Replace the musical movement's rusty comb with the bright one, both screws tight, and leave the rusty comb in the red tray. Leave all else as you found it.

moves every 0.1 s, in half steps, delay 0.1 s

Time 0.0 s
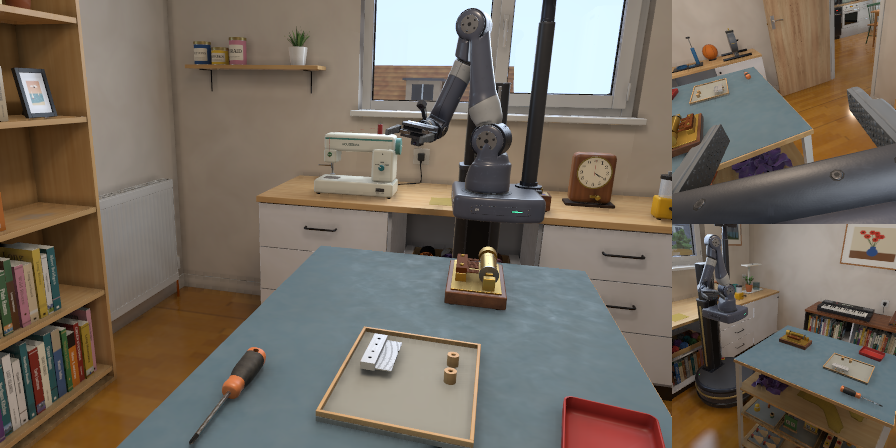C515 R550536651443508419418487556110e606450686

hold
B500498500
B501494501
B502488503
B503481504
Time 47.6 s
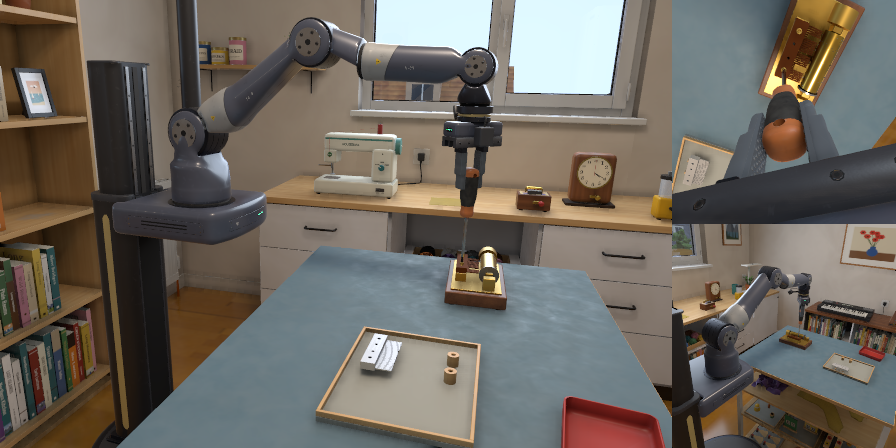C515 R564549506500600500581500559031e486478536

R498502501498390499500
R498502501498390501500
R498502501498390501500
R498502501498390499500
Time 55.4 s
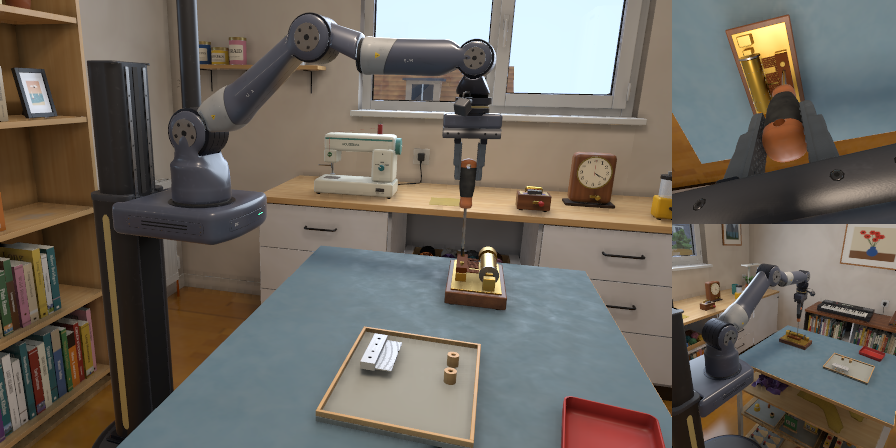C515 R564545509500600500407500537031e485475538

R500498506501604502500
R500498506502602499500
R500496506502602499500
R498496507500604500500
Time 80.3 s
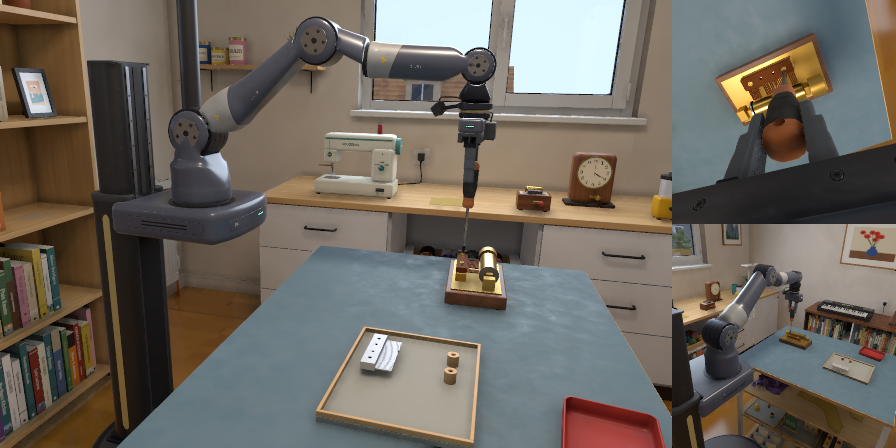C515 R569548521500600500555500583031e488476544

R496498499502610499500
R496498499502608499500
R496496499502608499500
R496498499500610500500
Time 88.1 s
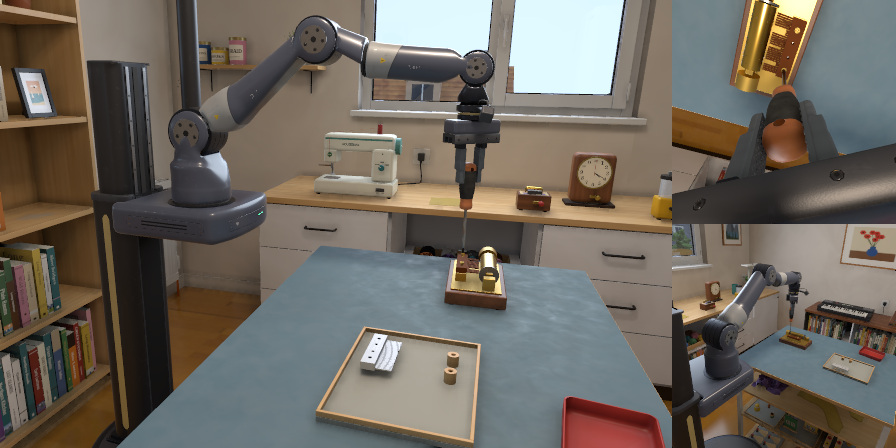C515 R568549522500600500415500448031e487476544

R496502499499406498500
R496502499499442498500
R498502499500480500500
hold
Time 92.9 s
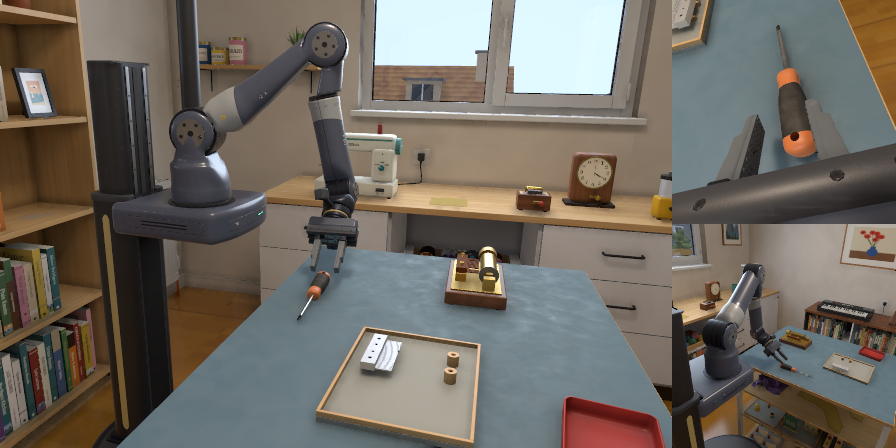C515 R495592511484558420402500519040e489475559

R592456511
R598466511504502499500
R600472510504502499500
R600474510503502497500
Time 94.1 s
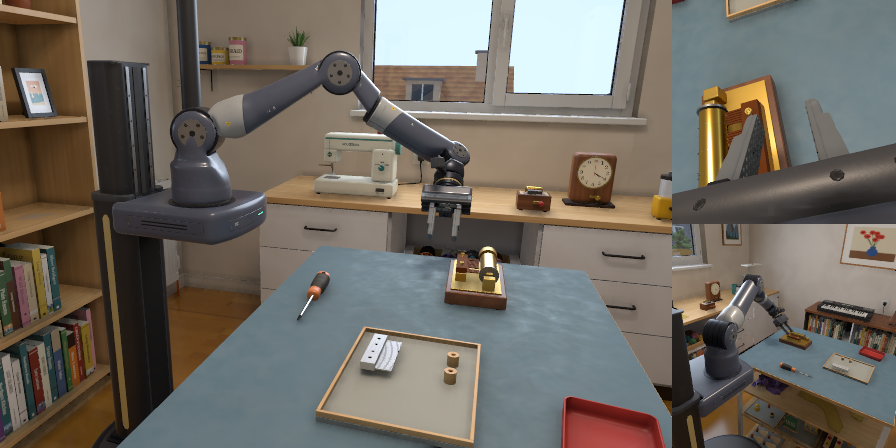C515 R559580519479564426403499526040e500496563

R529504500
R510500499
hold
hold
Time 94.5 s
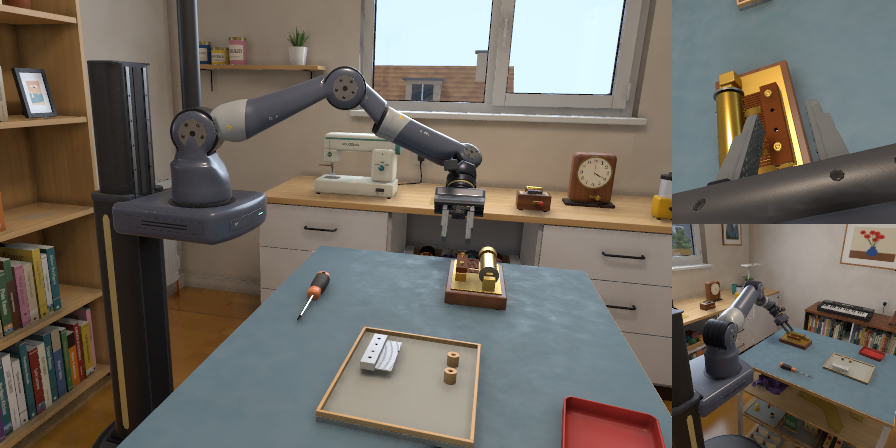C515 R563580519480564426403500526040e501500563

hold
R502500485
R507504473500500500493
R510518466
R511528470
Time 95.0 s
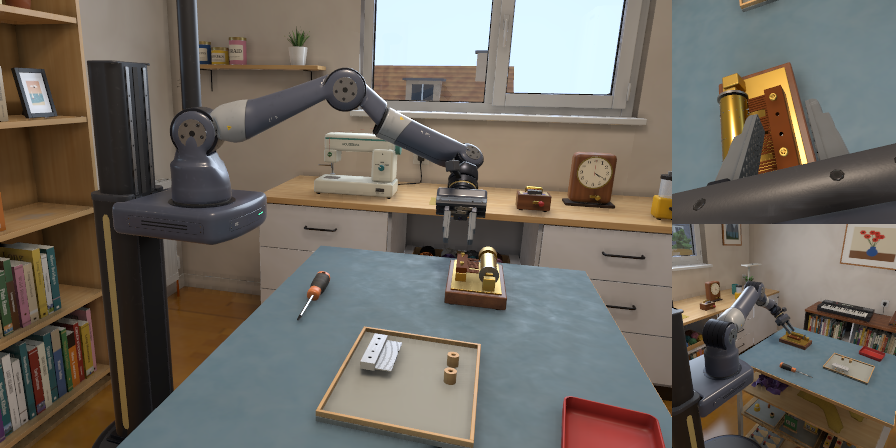C515 R565581516480564426403500526034e502504561

R505530480
R500528492
R498524499
R498516501
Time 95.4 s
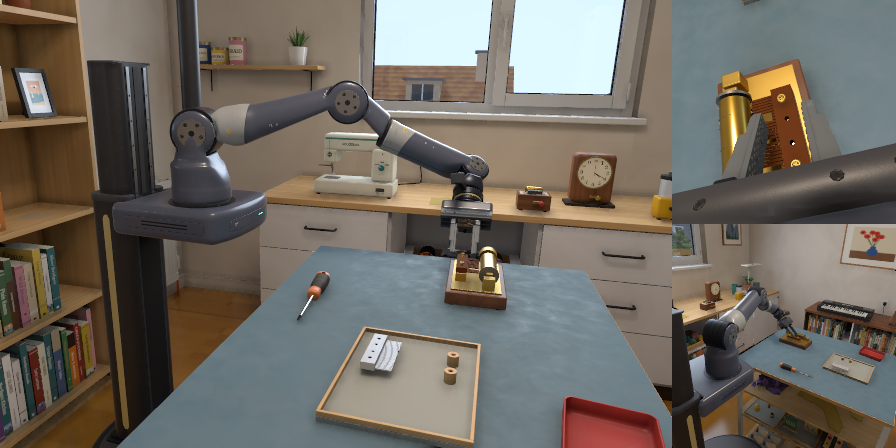C515 R566588512480564426403500526033e504509559

R498508501
hold
hold
R498498499500498500467
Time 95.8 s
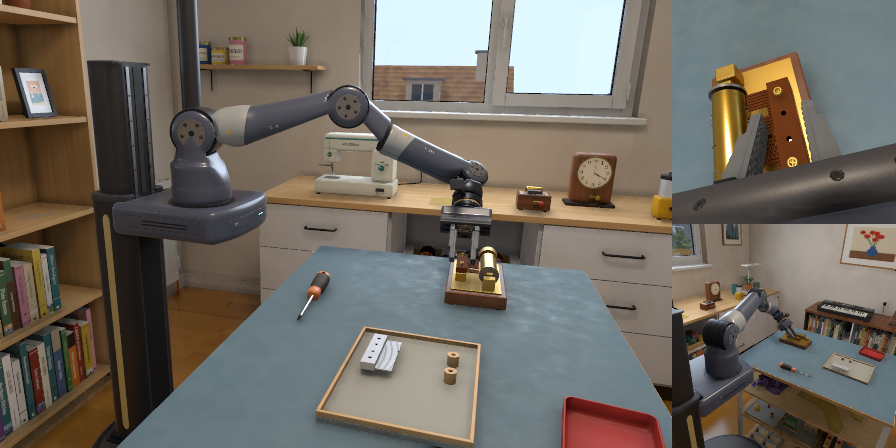C515 R566590512480564426403500526033e504510559

hold
hold
hold
hold
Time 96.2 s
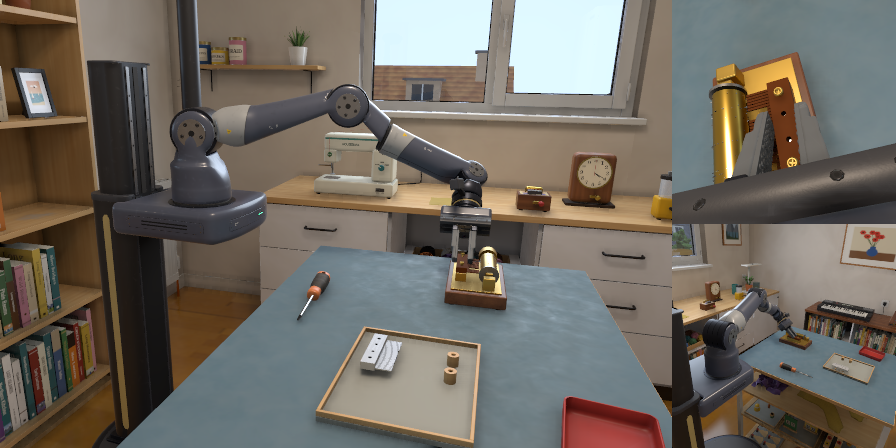C515 R566590512481564426403500525021e504510559

hold
R498492501
R498484501
R498474499
R498470499
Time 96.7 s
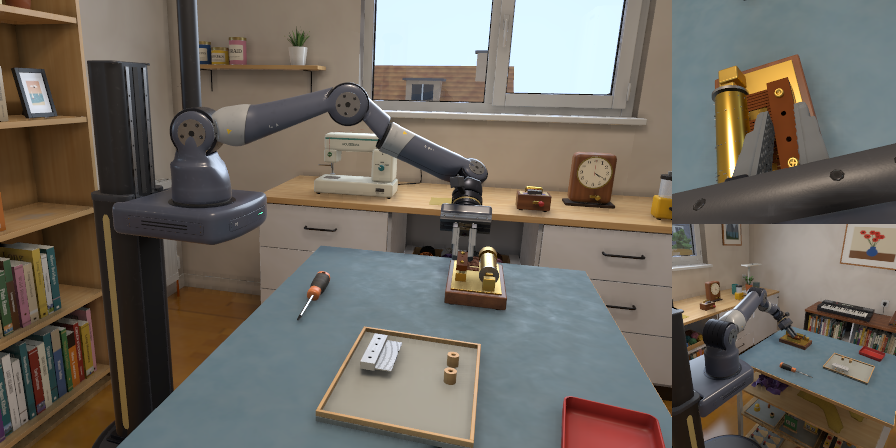C515 R566587512481564426403500525021e503508559

R498470501
R498474501
R498482499
R498492499
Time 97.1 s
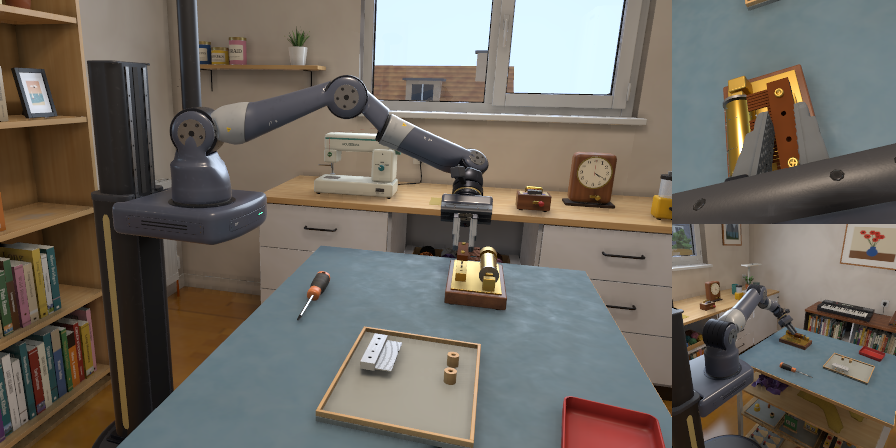C515 R566582513481564426403500525021e503504559

hold
hold
hold
R483486505501506498500
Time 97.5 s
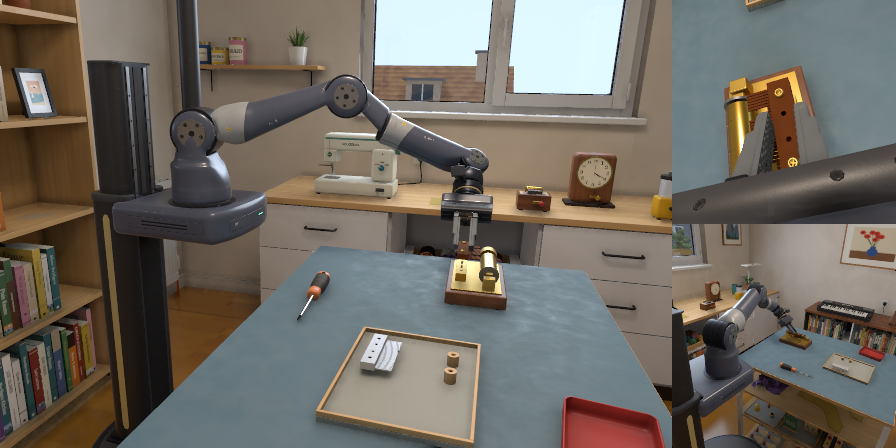C515 R566582512481564426403500525021e503505559

R464476512501510498500
R438478523502518499500
R415492531502526499500
R402512537502530499500
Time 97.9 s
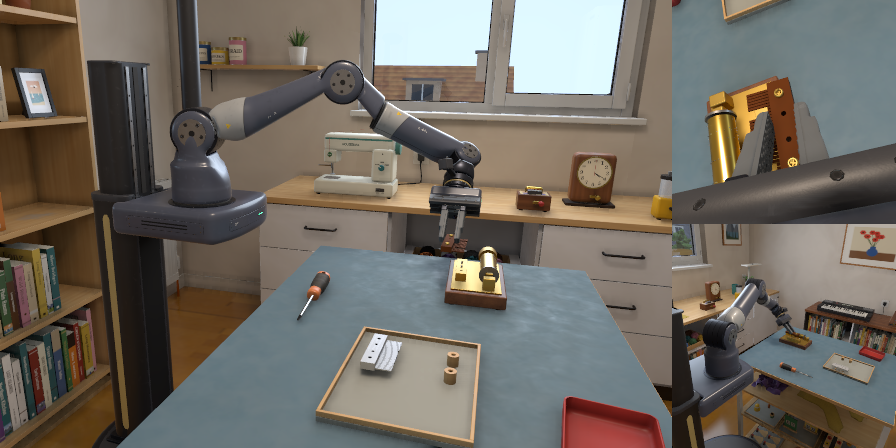C515 R554579517472565430407501537021e499494561

R398530538501532502500
R404548536499530502500
R418560532498526501500
R438566523500520500500
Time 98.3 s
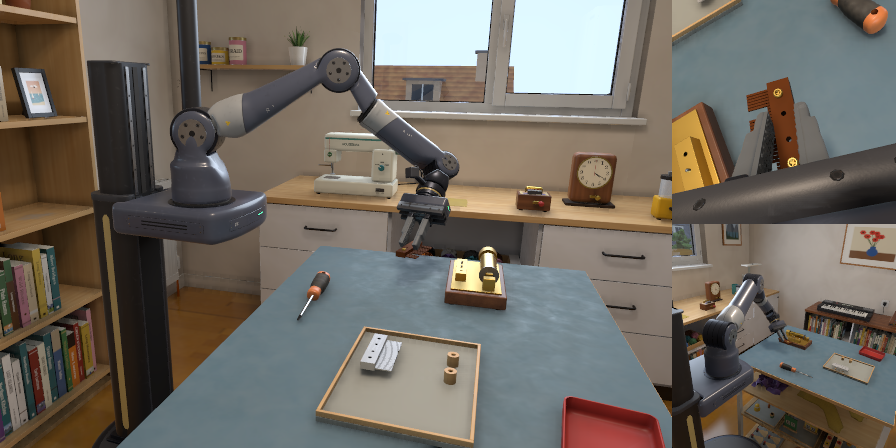C515 R533589525457565437417501556021e498491563

R460562515500512500500
R481550505
R492536502500502500500
R498524499
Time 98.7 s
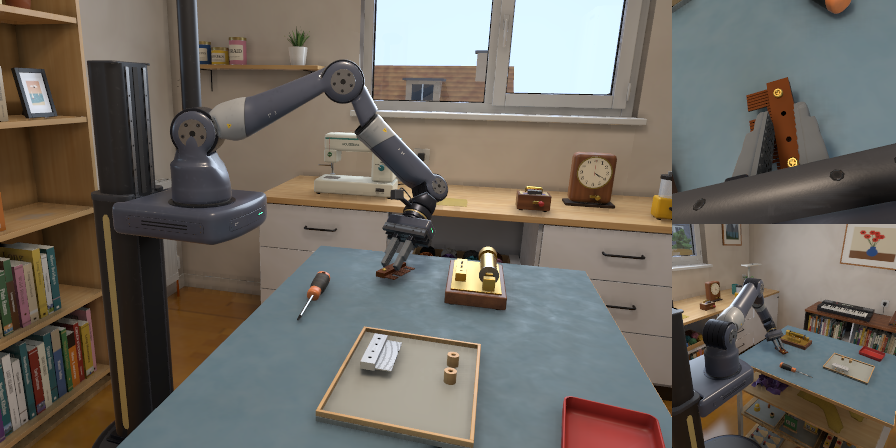C515 R528601527454564439421501561021e501498563

R498516499
R498508501
hold
hold
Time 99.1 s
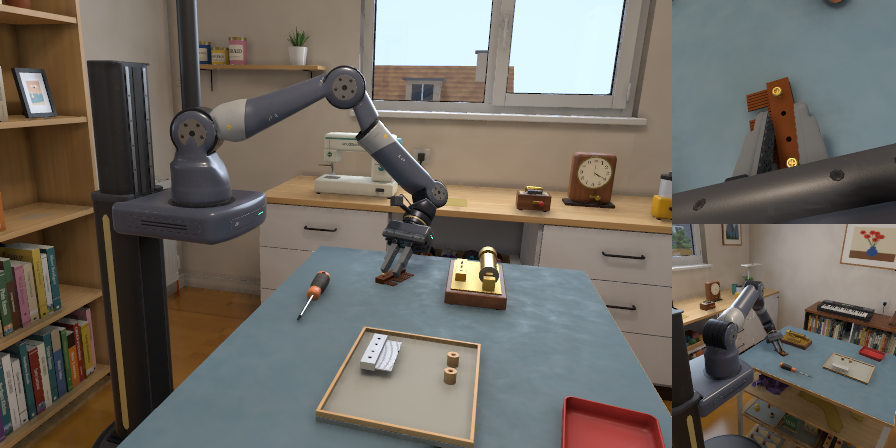C515 R528603527453564439421500561021e501500563

R498504501500500500510
hold
hold
hold
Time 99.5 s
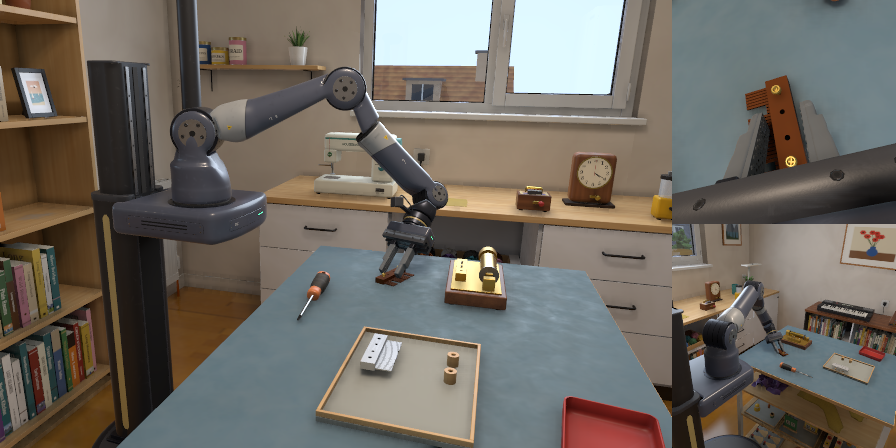C515 R528603527453564439421501561031e502500563

R498490499
R497474497
R495460483502498499509
R491456459502494499500
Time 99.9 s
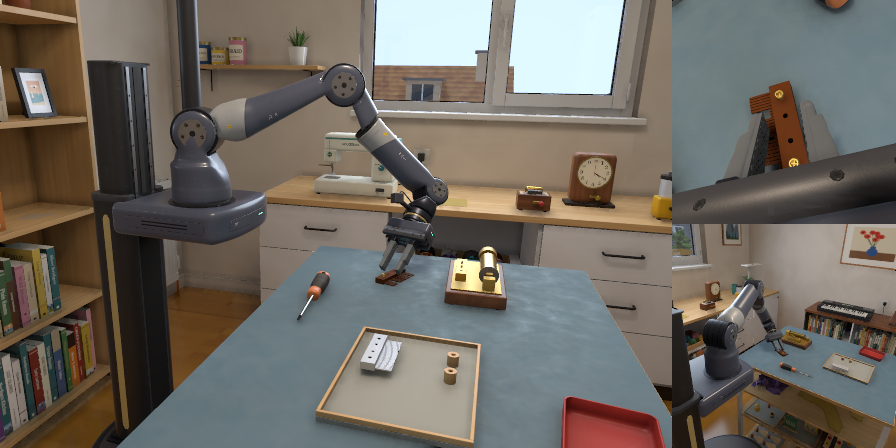C515 R528599525454564439420500561035e500496562

R486464431502492499500
R482478410500490500500
R479488398499488498500
R478492396499488498500
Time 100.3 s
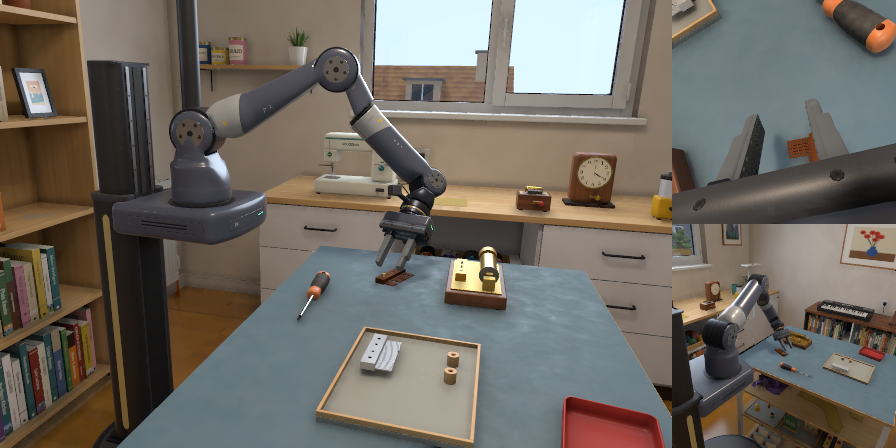C515 R525593507459565436416500555040e496489552

R478492396500488500500
R480492396500488500500
R478492396500486500500
R478492396499486498500
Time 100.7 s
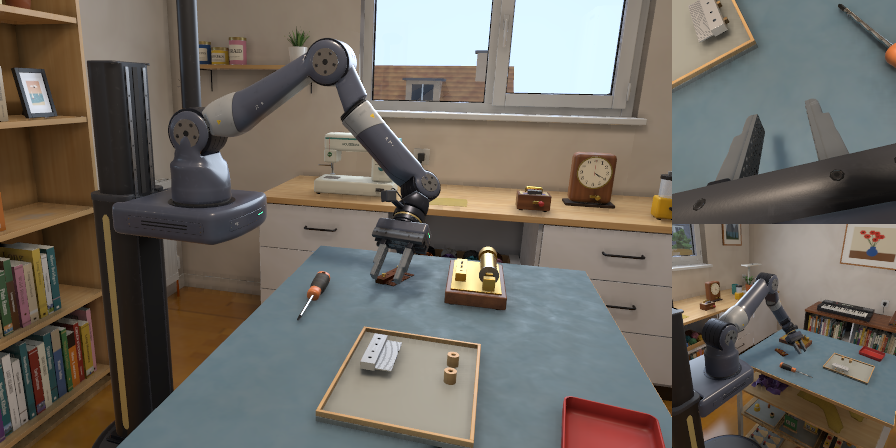C515 R521592484465566433411500546040e492486539

R478490396498488499500
R480490396498488501500
R480492396498488501500
R479492398498488501500
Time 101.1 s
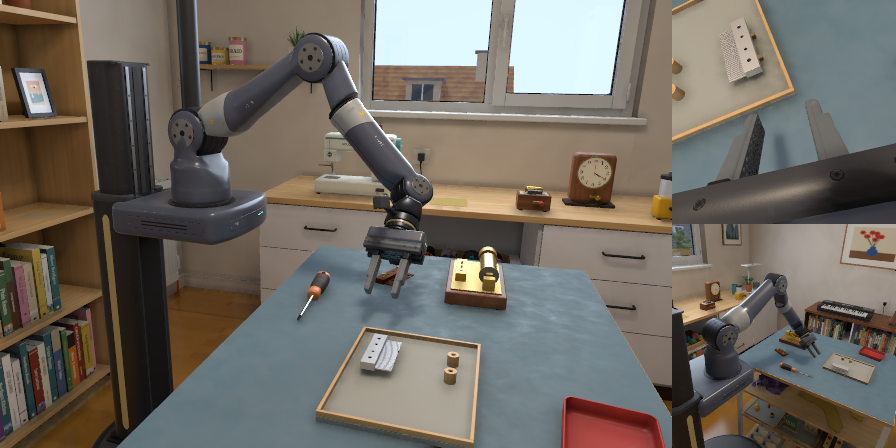C515 R517591461471565430408500538040e487486526

R480492402498488499500
R481492408498488499500
R484492426498490501500
R490494447500494500500
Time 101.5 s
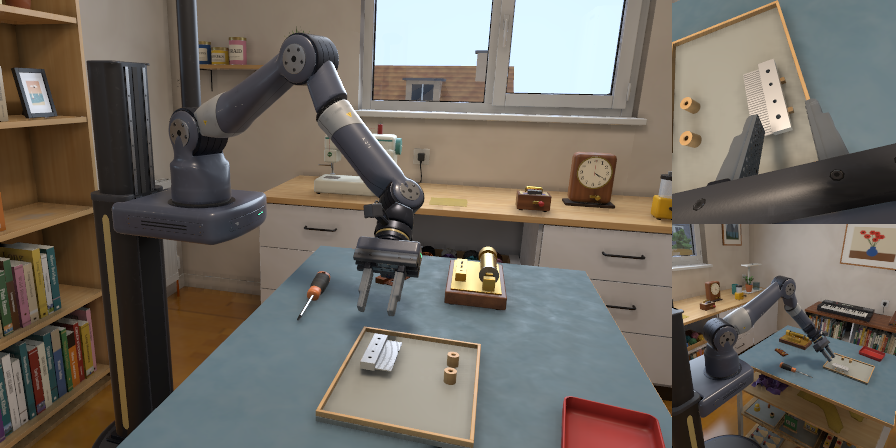C515 R513589442477564427405500530040e482487516

R492496471500496500500
hold
R498498501
hold
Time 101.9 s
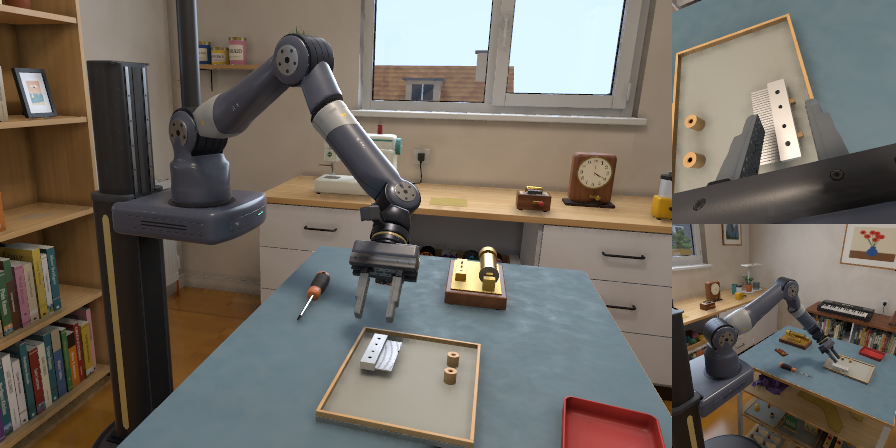C515 R513589438478565427404500528040e480488514

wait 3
R499498502
hold
R499498502
hold
hold
R499502488
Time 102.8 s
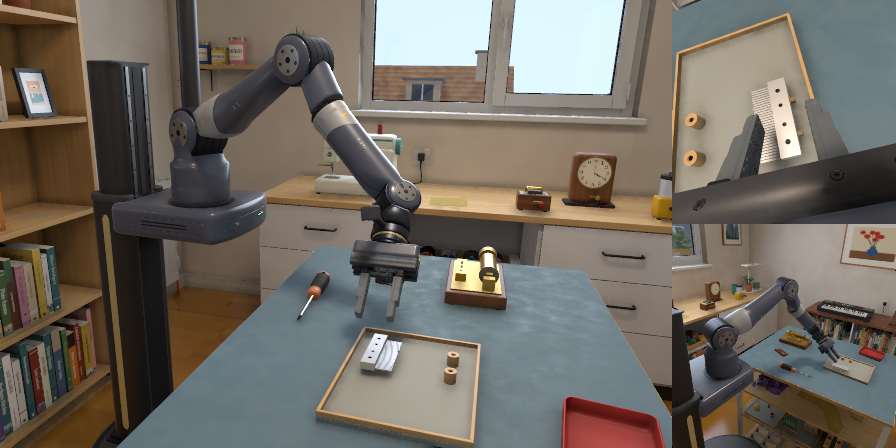C515 R513589438478565427404500529040e480488514

R497508474499500498493
R496520468
R498526469
R497530480
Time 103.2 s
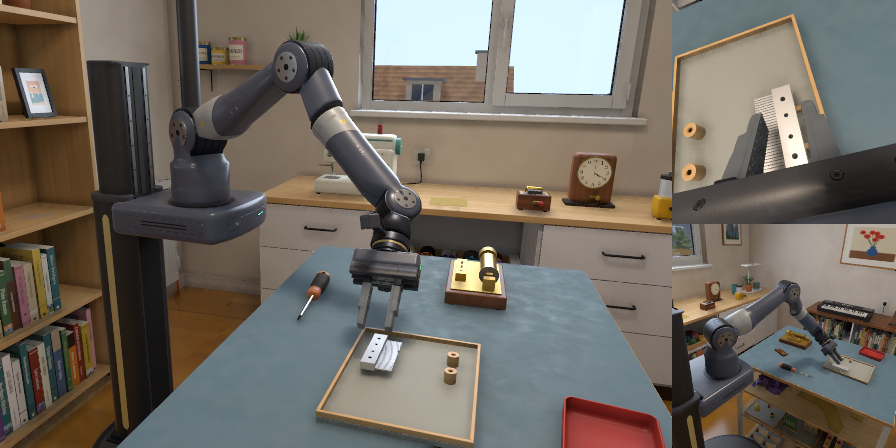C515 R513593432478565427404500529033e480493511

R498528494
R499524502
R499518502
R500508500
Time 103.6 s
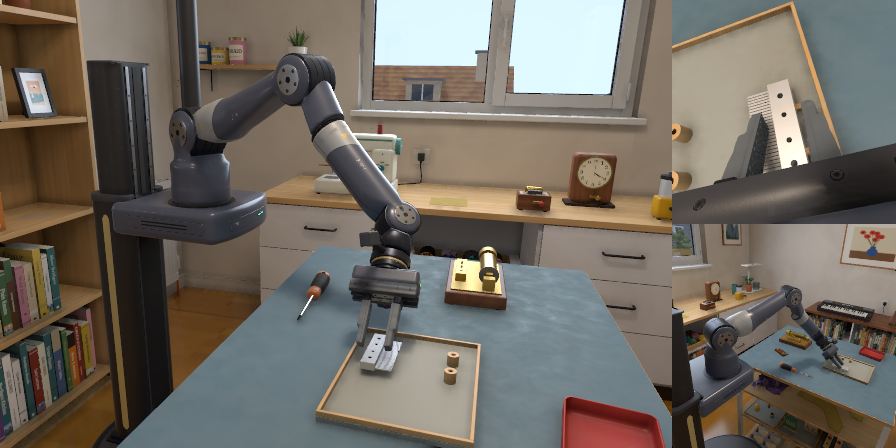C515 R512599431478565427404500529033e481497509

hold
hold
R499498502500500500467
hold
R498498501
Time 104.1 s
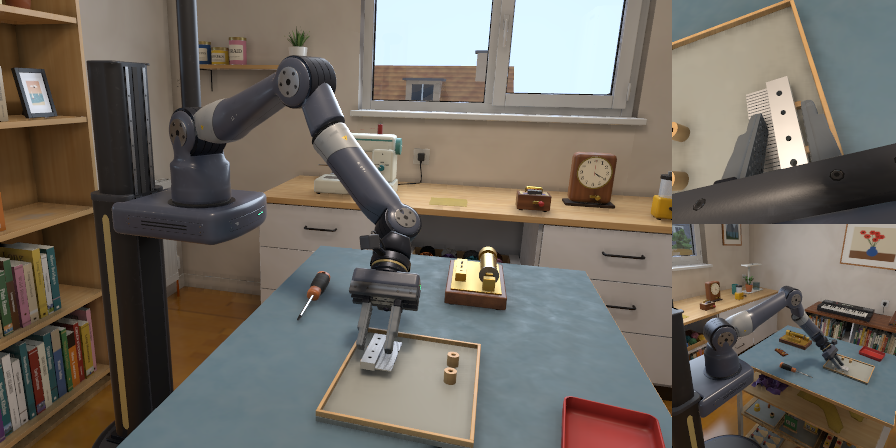C515 R513599431478565427404500529024e482498509

hold
hold
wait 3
R498492501
R498484501
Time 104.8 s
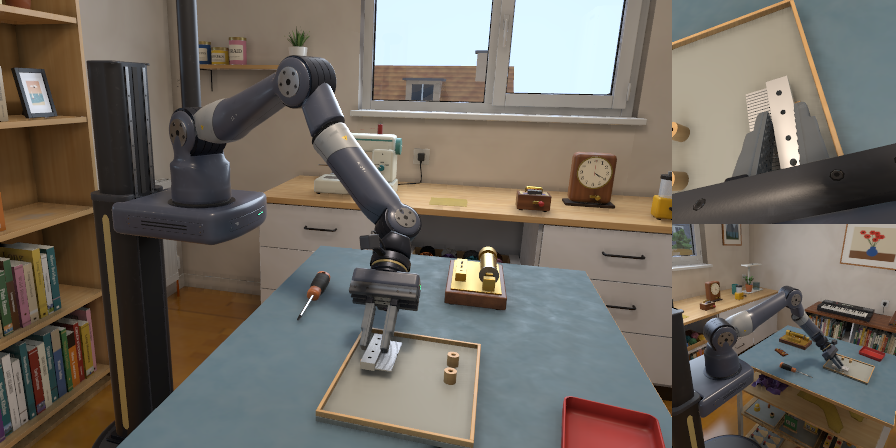C515 R513599431478565427404500529021e481497509

R498474501
R499470502
R499470502
R499474502
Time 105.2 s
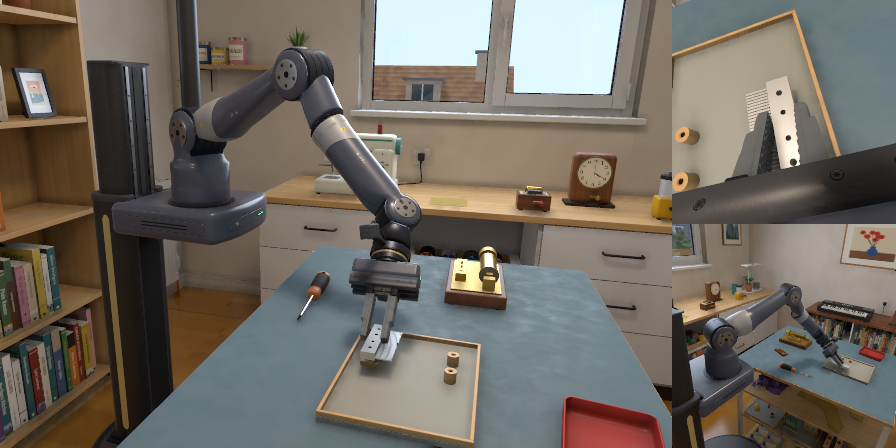C515 R512594431479565427404500529021e480493510

R500484500498500501500
hold
hold
hold
